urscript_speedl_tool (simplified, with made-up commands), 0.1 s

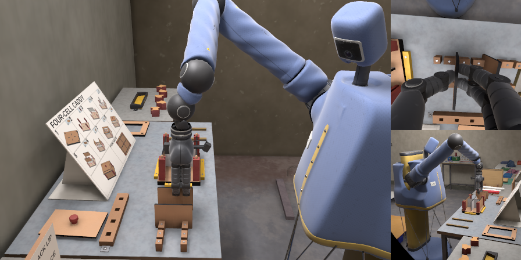R -36 583 830, 0 100 -1, -1 -1 -100, 0, tips 0 -11 176, 15 11 177, -15 11 177. Base. Camera 671, 0 42 91, 100 -1 0

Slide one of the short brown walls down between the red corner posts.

speedl(in_tool([-0.003, -0.020, -0.184, 0.00, 0.00, 0.00]), a=5)
rq_move(255)
set_thumb([0.000, 0.000, 0.000])
set_index([0.000, 0.000, 0.000])
set_middle([0.000, 0.000, 0.000])
set_base([0.000, 0.000, 0.00])
